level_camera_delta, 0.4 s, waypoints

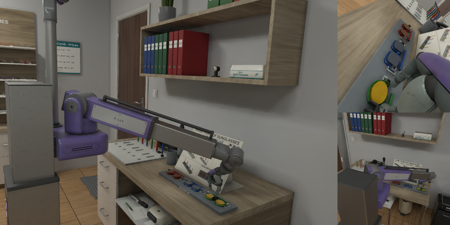R 240 553 1181, 0 100 1, -50 -1 87, 16, tips 15 23 123, 15 71 123, 6 37 87, -9 31 78, -18 32 70. Base. Camera 618, 1 15 99, 100 -4 0

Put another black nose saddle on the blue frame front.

R500495498499502501498t500502499i500499500m500500500r500500499l500501501 B500500500
